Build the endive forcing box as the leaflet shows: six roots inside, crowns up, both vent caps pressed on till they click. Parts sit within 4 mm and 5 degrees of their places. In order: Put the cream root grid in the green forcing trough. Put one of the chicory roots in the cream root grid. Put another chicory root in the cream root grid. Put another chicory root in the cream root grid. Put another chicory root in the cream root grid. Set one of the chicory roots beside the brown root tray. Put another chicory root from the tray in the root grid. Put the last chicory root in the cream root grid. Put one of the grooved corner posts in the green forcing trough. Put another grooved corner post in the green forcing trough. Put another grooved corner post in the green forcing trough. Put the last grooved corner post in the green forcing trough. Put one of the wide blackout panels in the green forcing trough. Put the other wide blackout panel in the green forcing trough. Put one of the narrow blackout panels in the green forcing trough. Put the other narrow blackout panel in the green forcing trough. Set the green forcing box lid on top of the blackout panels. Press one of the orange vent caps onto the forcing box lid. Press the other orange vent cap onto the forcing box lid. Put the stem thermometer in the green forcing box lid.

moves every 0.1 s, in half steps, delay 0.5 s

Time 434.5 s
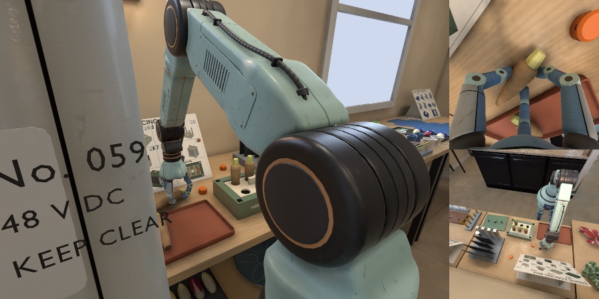C520 R456604420500600500580500439038t500469646i524514646m481512645e486479368

Rt500501500m494503501
R500498500t500499500i503501501m492504501
R500484500
R499466498500498500500t500501500i501500501m499500501
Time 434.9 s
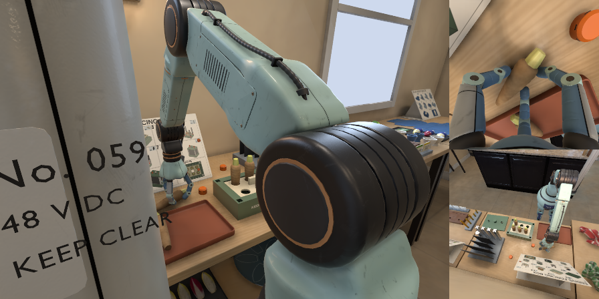C520 R456604420500600500580500439046t500465647i527516646m478513645e486479368

R499450496500486500500t500505499i495498499m506496499
R501440492501472502500t500504500i497499500m502499500
R504444478502454503500t500504499i495497499m503498499
R506458464502442506500t500499500i501500500m498501500
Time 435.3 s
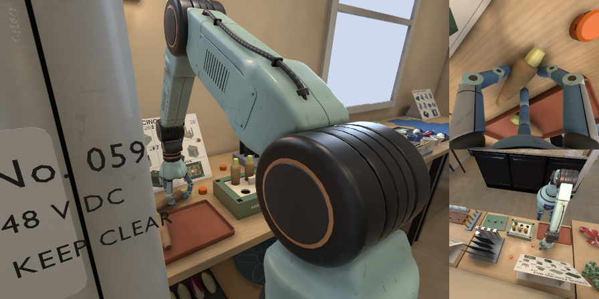C520 R456604420500600500580500439052t500464647i529517646m472516646e487478368

R506468457502436506500t500500501i501500500
R508474453500436507500t500500501m498501501
R508480450499436506500
R508484450499436506500
